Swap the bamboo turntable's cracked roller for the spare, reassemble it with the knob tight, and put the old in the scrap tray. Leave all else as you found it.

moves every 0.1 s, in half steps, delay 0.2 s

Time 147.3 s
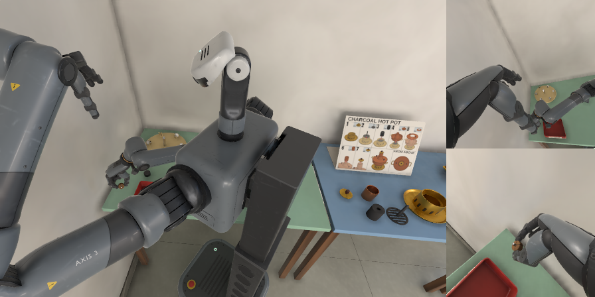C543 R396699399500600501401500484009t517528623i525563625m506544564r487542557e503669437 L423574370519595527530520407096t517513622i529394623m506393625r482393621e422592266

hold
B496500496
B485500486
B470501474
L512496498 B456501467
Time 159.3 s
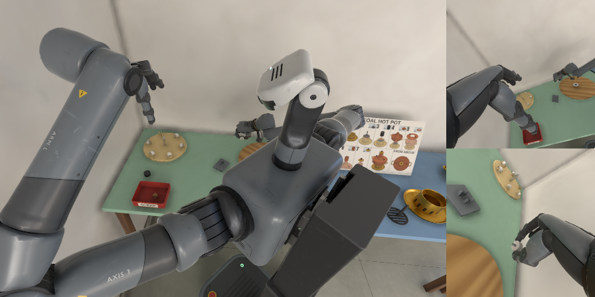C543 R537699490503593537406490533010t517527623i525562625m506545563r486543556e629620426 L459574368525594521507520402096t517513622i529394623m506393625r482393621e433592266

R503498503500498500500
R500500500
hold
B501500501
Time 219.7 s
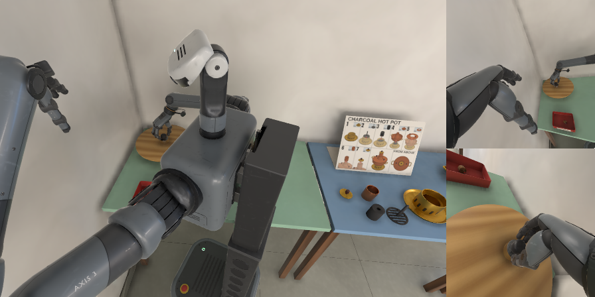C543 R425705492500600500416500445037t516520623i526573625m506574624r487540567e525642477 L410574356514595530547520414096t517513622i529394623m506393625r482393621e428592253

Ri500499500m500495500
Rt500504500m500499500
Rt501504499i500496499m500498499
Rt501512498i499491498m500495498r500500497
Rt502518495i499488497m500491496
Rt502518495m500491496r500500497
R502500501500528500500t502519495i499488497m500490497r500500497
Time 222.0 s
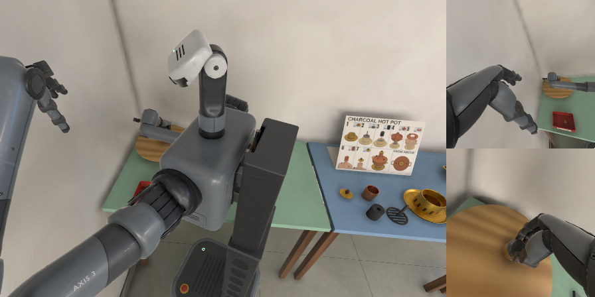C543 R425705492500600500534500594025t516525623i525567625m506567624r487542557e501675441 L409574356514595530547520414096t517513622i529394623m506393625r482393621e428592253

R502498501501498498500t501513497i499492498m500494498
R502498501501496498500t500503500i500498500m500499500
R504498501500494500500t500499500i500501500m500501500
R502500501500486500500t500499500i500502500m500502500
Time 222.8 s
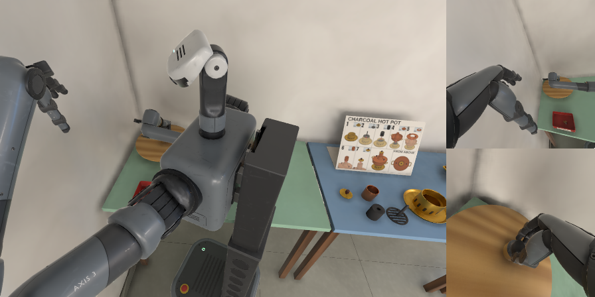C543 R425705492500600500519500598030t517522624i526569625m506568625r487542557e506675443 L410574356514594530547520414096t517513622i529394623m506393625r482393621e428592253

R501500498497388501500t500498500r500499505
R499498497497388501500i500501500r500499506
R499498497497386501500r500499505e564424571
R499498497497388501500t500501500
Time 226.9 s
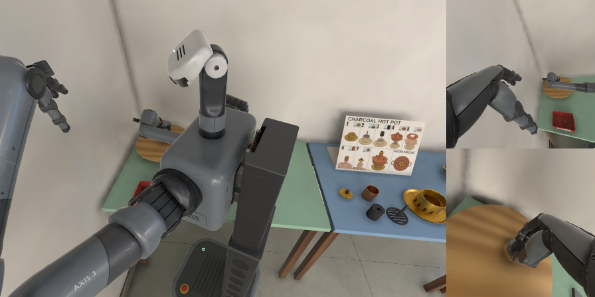C543 R425705492500600500535500594026t518525624i525568625m506567624r486543557e500675440 L410574356514595530547520414096t517513622i529394623m506393625r482393621e428592253

R502498501500494500500t500499500i500502500m500502500
R502500501500480500500t500499500i500502500m500502500
R502500501498442499500t500498500i500502500m500503500
R502500501498408499500t500495499i501506499m500506500r500499502e599490533
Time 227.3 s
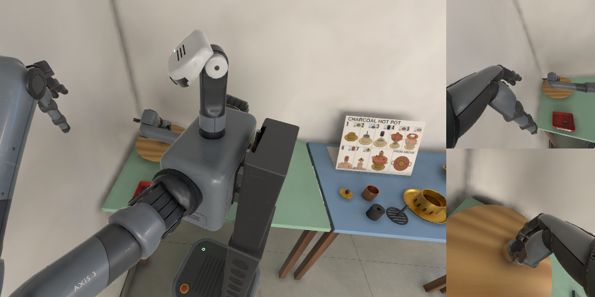C543 R425705492500600501531499595030t518522624i526570625m506568624r486543557e501675441 L410574356514595530547520414096t517513622i529394623m506393625r482393621e428592253

R503500499499392502500t499495499m500505500r500499505
R501500498499388502500t499497499i500503499r500499505
R501498498498388499500t499500500r500499505
R498498499498388499500r500499505e577436566
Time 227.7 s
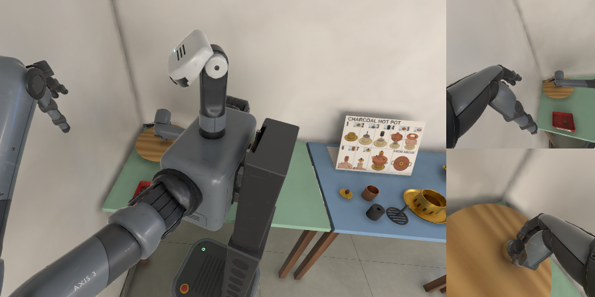C543 R425706492500600500466500594040t517518623i526575624m506574624r487542560e518673447 L410574356514594530546520414096t517513622i529394623m506393625r482393621e428592253

R498498499497386501500r500499505
R500498500497388501500
R500496500497394503500
R500496500497398501500e483426562
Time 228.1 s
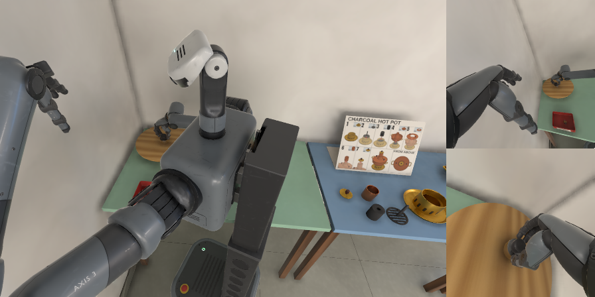C543 R425706492502600500408501538040t516518623i526575624m506574624r487540566e534660460 L410574356514594530547520414096t517513622i529394623m506393625r482393621e428592253

R499496502497398501500
R497496501497400501500
R496496500497432503500
R498496499
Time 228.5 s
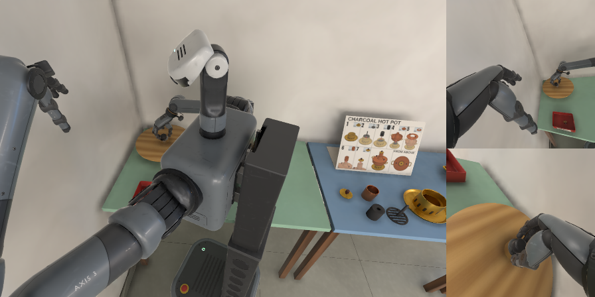C543 R426706492501600501407502464039t516519623i526575624m506574624r487540567e531645473 L410574356514594530547520414096t517513622i529394623m506393625r482393621e428592253

R501498498
R501496498500500500500
Rt500502500i500499500m500498500
Rt500508500i499493500m500495500
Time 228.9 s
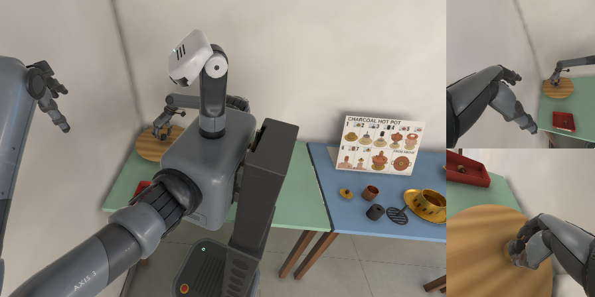C543 R425705492500600500416500446039t516519623i526575624m506574624r487540567e525644476 L410574356514595530547520414096t517513622i529394623m506393625r482393621e428592253

Rt500510500i499490500
Rt500504500i500496500m500495500
Rt500498500i500501500m500495500
Rt501500500i500499500m500501500
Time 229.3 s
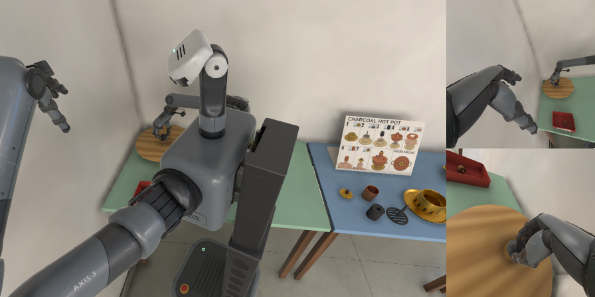C543 R425705492500600500416500446029t516524624i526569625m506570624r487540567e525644476 L410574356514595530547520414096t517513622i529394623m506393625r482393621e428592253

Rt501508499i500495500m500498499r500500499
Rt501514497i499493499m500495498r500500497
R502500501500504500500
R502502501500536500500t501513497i499493498m500494498r500500497
R500502500503574499500r500500497
R500502500502594501500t502514497i499492498m500493498r500500497e554518472
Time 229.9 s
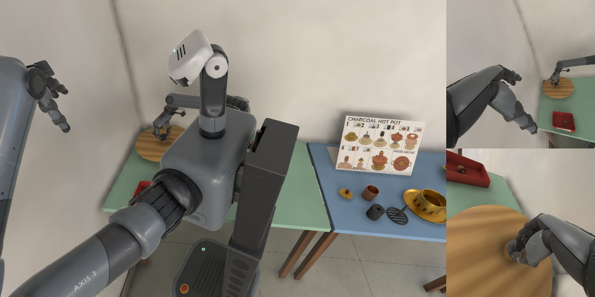C543 R425705492500600500416500446027t517525623i525569625m506569624r487540564e525644476 L410574356514595530547520414096t517513622i529394623m506393625r482393621e428592253

R500502500501596503500t502516496i499491498r500500497
R499502502501600503500t502518495i499490497m500491497r500500497e521570442
R499502502502606501500
R501500503502612501500r500501497
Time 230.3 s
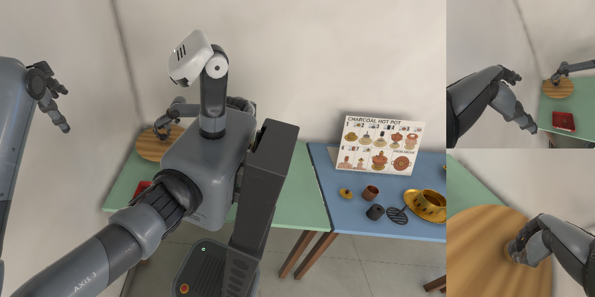C543 R425705492501600500400501505026t516526623i525568625m506569624r487540561e535647471 L410574356514594530547520414096t517513622i529394623m506393625r482393621e428592253

R501500503502614501500
R501502503502614501500
R501500503503612499500m500492497r500501499
R501500503503612499500
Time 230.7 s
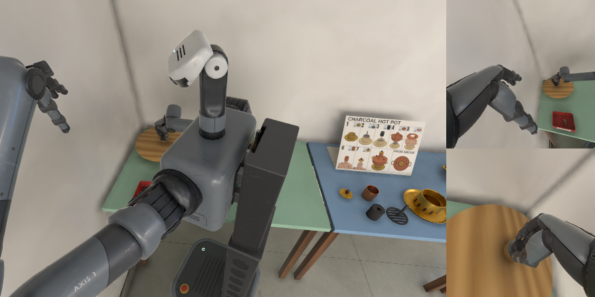C543 R425705492500600499435500576026t516526623i525568624m506569624r487541558e530666456 L410574356514595530547520414096t517513622i529394623m506393625r482393621e428592253

R503500503503612499500e390522462
R504500501503594499500
R504500501501552498500
hold
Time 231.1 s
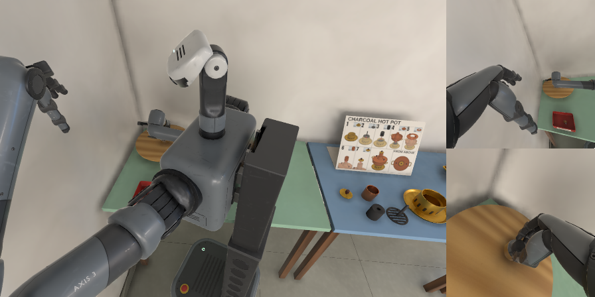C543 R425705492499600500512500599026t516525623i525568624m506568624r487542557e508674445 L410574356514595530547520414096t517513622i529394623m506393625r482393621e428592253

hold
hold
Rt501511498i500495499m500495499
R504500501500496500500t500502500i500499500m500499500
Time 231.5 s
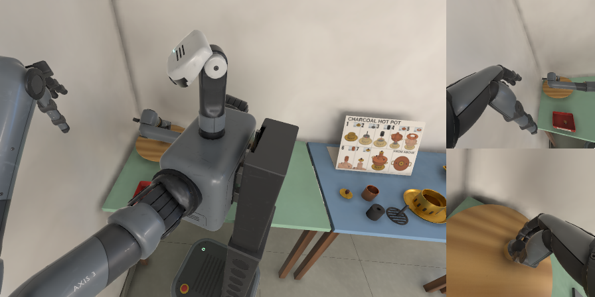C543 R425705492500600500535500594026t517525623i525568624m506568624r487542557e501675442 L410574356514595530547520414096t517513622i529394623m506393625r482393621e428592253

R504500501500494500500t500499500i500501500m500501500
R504500501500486500500t500499500i500502500m500502500
R504500501500450500500t500499500i500502500m500503500
R502502501500410500500t499499500i500503500m500503500e596488535
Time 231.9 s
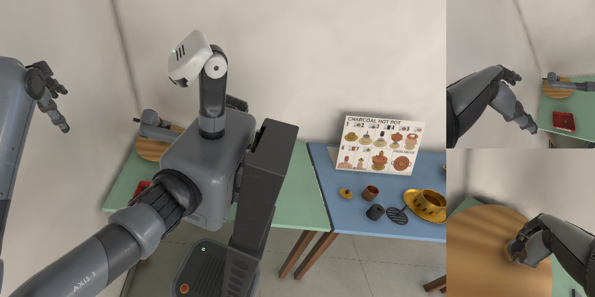C543 R425705492500600500534500594029t517523624i525569624m506569624r487542557e502675443 L410574356514594530547520414096t517513622i529394623m506393625r482393621e428592253

R503500499500390500500t499497499i500503500m500503500
R503498499498386499500
R499498497497386501500e596450552
R497500497497386501500t500499500i500501500m500501500r500499504
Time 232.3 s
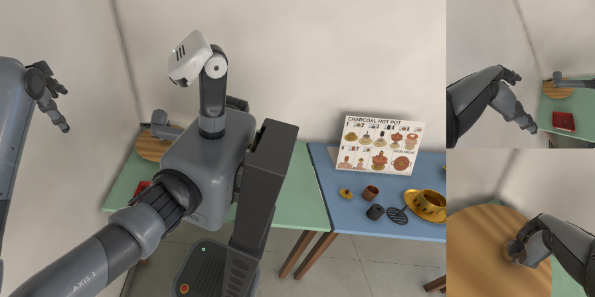C543 R425706493501600501481500598035t517521624i526572624m506572624r487542557e518672449 L410574356514594530546520414096t517513622i529394623m506393625r482393621e428592253

R500498496499384502500i500501500m500501500r500498506
R500496496499386502500i500501500r500498507
R500496496497392501500i500501500r500500506
R499498497497398501500r500500504
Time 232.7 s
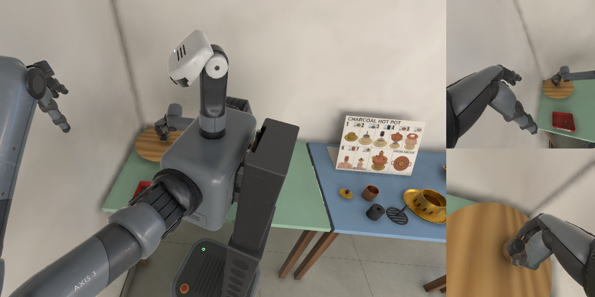C543 R425706493501600500415501552038t516519623i526573624m506574624r487541560e534660461 L410574356514594530546520414096t517513622i529394623m506393625r482393621e428592253

R500498500497402501500e467440549
R500496500497400501500t501500500r500500501
R498496495497420503500r500500501
R498494495497458503500
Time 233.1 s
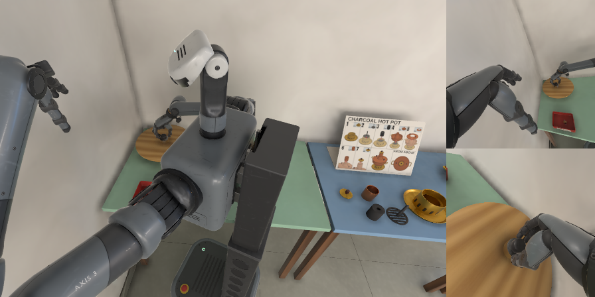C543 R425706493502600501402502479039t516519623i526574624m506574624r487540566e532643474 L410574356514595530547520414096t517513622i529394623m506393625r482393621e428592253

hold
hold
hold
hold
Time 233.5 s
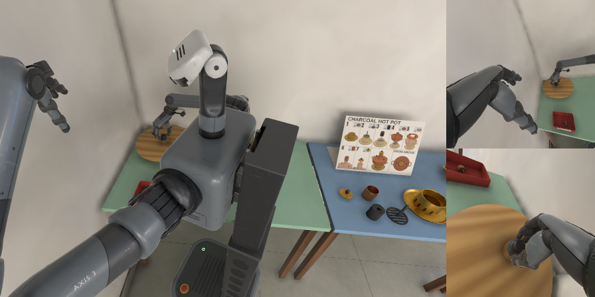C543 R425705492501600500416500445039t517519623i526574624m506574624r487540567e525642477 L410574356514595530547520414096t517513622i529394623m506393625r482393621e428592253

Rt500502500i500498500m500498500
Rt500508500i499492500m500496500
R500500500t500510500i500496500m500496500
Rt500504500i500496500m500496500
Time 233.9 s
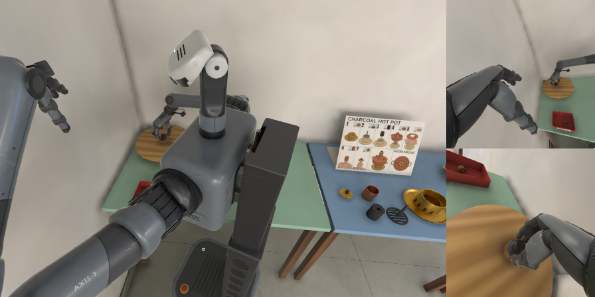C543 R425705492500600500416500446038t517519623i526574624m506574624r487540567e525642477 L410574356514595530547520414096t517513622i529394623m506393625r482393621e428592253

Rt500498500i500501500m500496500
Rt500502500i500498500m500499500
Rt501511498i500495499m500496499r500500498
Rt501514497i499493499m500495498r500500497
R500500500502506501500t501511498i500495499
R500500500502540501500t501512497i500494499m500494498r500500497
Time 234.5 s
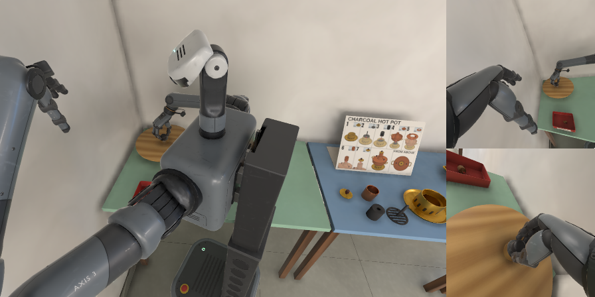C543 R425705492500600500416500446028t517525624i526569625m506569625r487540566e525642477 L410574356514595530547520414096t517513622i529394623m506393625r482393621e428592253

R499502502500578500500r500500497
R499502502500594500500t501515496i499492498m500493498e551516475
R498500499501594503500t501517495i499490497m500491497r500500497
R497502501501596503500t502518495i499489497e522570446
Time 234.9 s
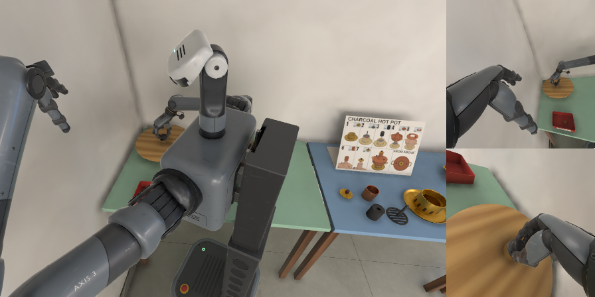C543 R425705492501600500404501472026t517526623i525569625m506569624r487540562e531641476 L410574356514595530547520414096t517513622i529394623m506393625r482393621e428592253

R497502501502598501500r500500497
R499500502502600501500t503519495i499491498r500501497
R499500502502600501500
R499500504503600499500
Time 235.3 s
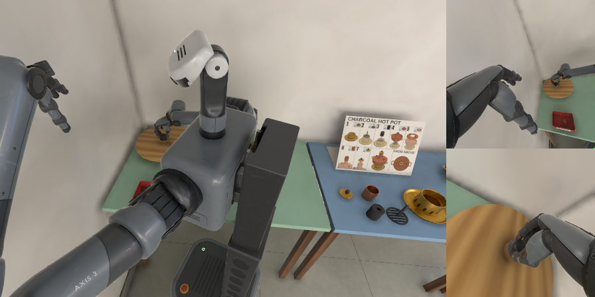C543 R425705492500600499409501541025t516526623i525568624m506568624r487540559e536654466 L410574356514595530547520414096t517513622i529394623m506393625r482393621e428592253

R500500504503598499500r500501499
R501500503503598499500
R501500503503594499500
R501500503503562499500e439514480
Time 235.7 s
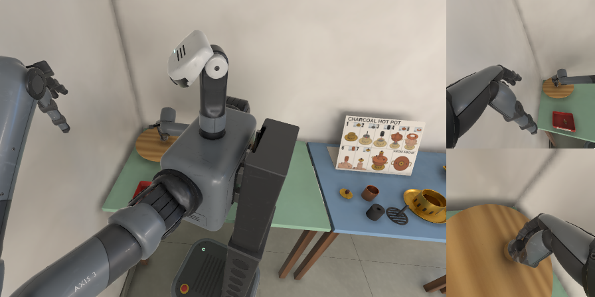C543 R425705492500600499460500592025t517526623i525568624m506568624r487542557e524669453 L410574356514595530547520414096t517513622i529394623m506393625r482393621e428592253

hold
R502500501500504500500
hold
Rt502515496i499492498m500494498r500501500
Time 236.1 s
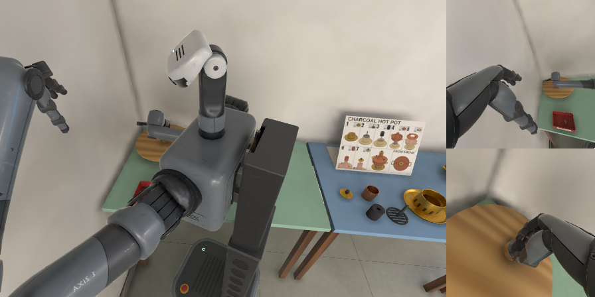C543 R425706492500600500505500600025t516526623i525568624m506568624r487542557e511673448 L409574356514594530547520414096t517513622i529394623m506393625r482393621e428592253

R501500503500496500500t501506499i500497500m500498500
R501500503500494500500t500499500i500501500m500501500r500499500
R504500501500494500500t500499500m500501500r500499500
R502502501500490500500t500499500i500502500m500502500
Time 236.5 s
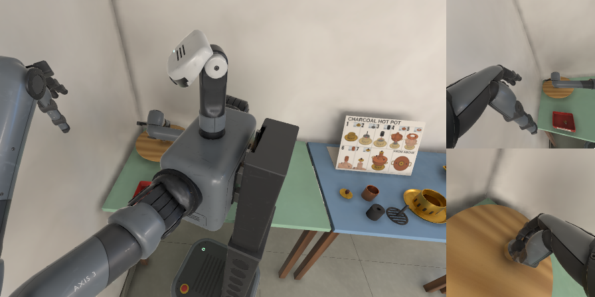C543 R425706492500600500506500600026t516525623i525568625m506568624r486543556e511673448 L410574356514594530547520414096t517513622i529394623m506393625r482393621e428592253

R501502503498456499500t500499500i500502500m500503500
R502502501499416497500t500496500i500505500m500505500r500500501e580472537
R502498501500396500500t500495500r500499505
R503498499499392502500r500500506
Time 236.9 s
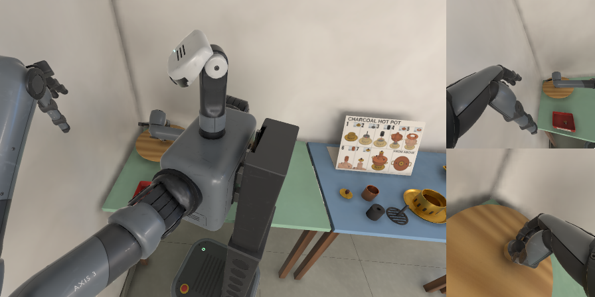C543 R425706492500600500491500600031t517523624i526570625m506570624r487542557e515672449 L410574356514594530547520414096t517513622i529394623m506393625r482393621e428592253

R501498498497392501500t500499500r500499505
R499500497498392499500r500499505e551416566
R497498497499394502500r500499504
R499498497497396501500
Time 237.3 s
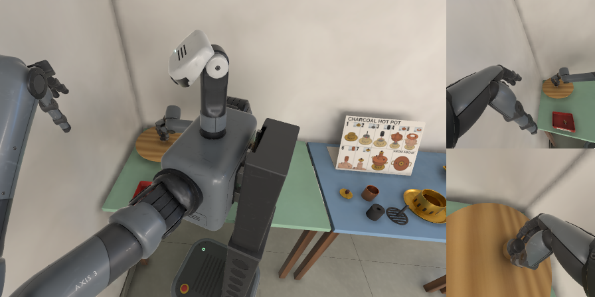C543 R426706493501600500424501565039t517518624i526574625m506574624r487541562e533661460 L410574356514595530546520414096t517513622i529394623m506393625r482393621e428592253

R500498500497400501500r500500502e482418562
R500496504497404501500
R498496499497426503500
R496494499499464504500
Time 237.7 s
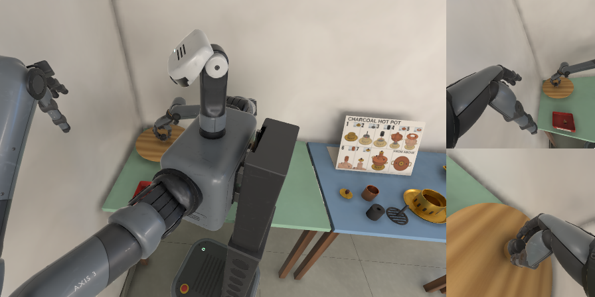C543 R425706492501600501400501494039t517519624i526574625m506574624r487540566e534642474 L410574356514595530547520414096t517513622i529394623m506393625r482393621e428592253

hold
hold
hold
hold
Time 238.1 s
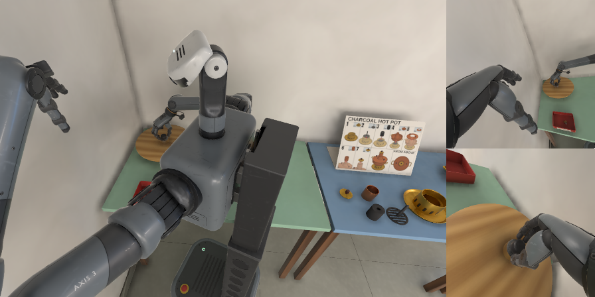C543 R425706492500600501408500462039t517519624i526574625m506574624r487540567e529639477 L410574356514595530547520414096t517513622i529394623m506393625r482393621e428592253

Rt500503500i500497500m500498500
Rt500509500i499492500m500492500
Rt500506500i499494500m500494500
Rt501511498i500495499m500495499r500500499
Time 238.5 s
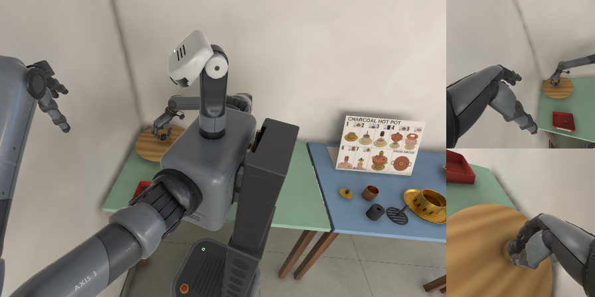C543 R425706492500600500407500462038t517519624i526574625m506574624r487540567e529639477 L410574356514595530547520414096t517513622i529394623m506393625r482393621e428592253

Rt502526491i499488496m500490496r500500497
Rt505540482i498480493m500483492
R500498500500504500500t505538484r500500497
R498498499501536498500t505537484m500483493r500500497
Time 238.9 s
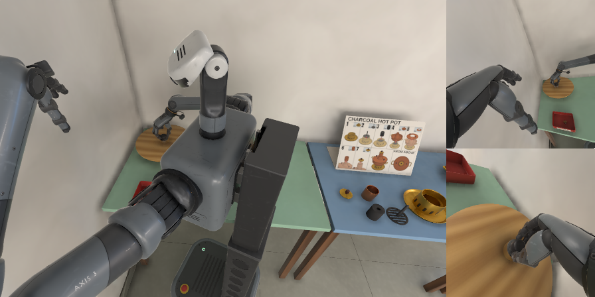C543 R425706492500600500407500462026t517526623i526569624m506568624r487540566e529639477 L410574356514595530547520414096t517513622i529394623m506393625r482393621e428592253

R498498499501570498500t505535484r500500497e535508484
R498498499501586503500t504529488i499484495m500487495r500500497
R497500501501592503500t506529489r500500497e525564454
R497498501502594501500t509534485i499483494m500484493
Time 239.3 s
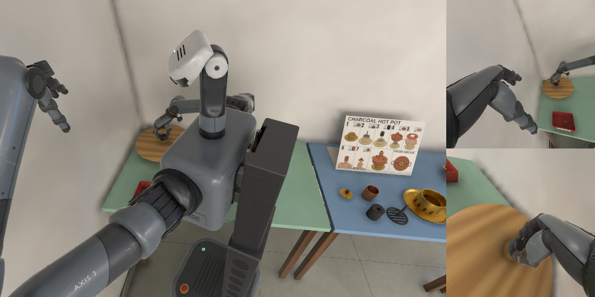C543 R425706492501600500401501487024t515527623i525568624m506568624r487540562e533640476 L410574356514595530547520414096t517513622i529394623m506393625r482393621e428592253

R499498504502598501500t511539482i498481493m500482492r500501497
R500498506502600501500t513539482m500481492
R499498502502598501500t515539482m500483493
R500498500502570501500i498480493r500501499
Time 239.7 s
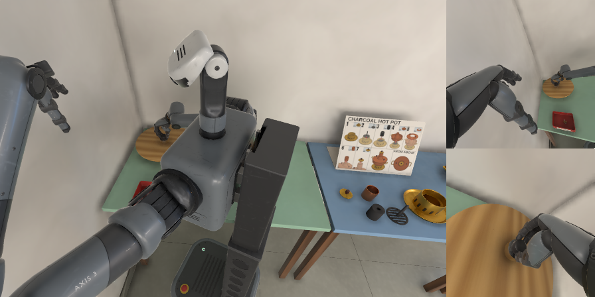C543 R425706492500600500415501552023t510528622i525567624m506567623r487540559e535655465 L410574356514595530547520414096t517513622i529394623m506393625r482393621e428592253

R494496493502532501500t517537483i498479493m500490496r500502499
Rt519535484m500491496
R486496492t517532485i498478492m500499499
Rt516529487i498478493m500501501 L495502496
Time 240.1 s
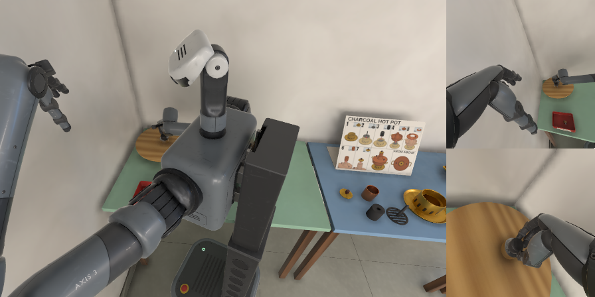C543 R427706493500600500451500587013t509532621i525568624m506557620r487542557e528665457 L410574357514595529546520414096t517513622i529394623m506393625r482393621e428592253

R484496491t516526489i498480493m500503502 L493502495
Rt513523492i498482495
Rt507511497i499492498m500501500
Rt500501500i500501500m500499499
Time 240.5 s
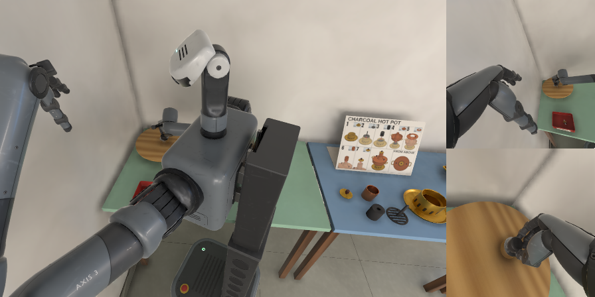C543 R427706493500600501452499588014t511532621i526569624m506557620r486543556e528665457 L411574357514595530546520414096t517513622i529394623m506393625r482393621e428592253

Rt501500500m500500499
Rt502499500i500502500m500501499
R486496492i500502500m500502500
R488496493t502497500i500504500m500504500 L496502499
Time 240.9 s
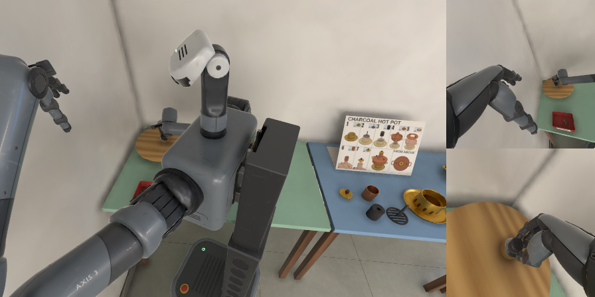C543 R427706493500600501452499588018t508530622i526570625m506558621r486543556e528665457 L410574356514595530546520414096t517513622i529394623m506393625r482393621e428592253

Rt506488501i501509500m500514502r500498504
Rt507481501i501514500m500524503r500497506
Rt508474500i502517500m500531502r500498507 L496500499
R502502501t504479500i502518500m500524501r500499506
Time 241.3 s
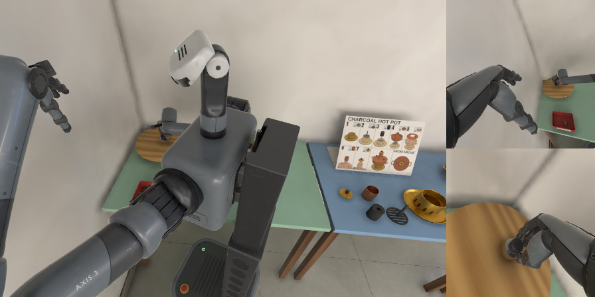C543 R426705493500600501451499587028t510525622i526575625m506565621r486543557e527665457 L410574356514595530547520414096t517513622i529394623m506393625r482393621e428592253

Rt501483501i502518500m500517501r500500505 L503498503
R506500502t500488500i501515499m500513501
Rt500489498m500511500 L501500503
R500500500t500493498m500507500
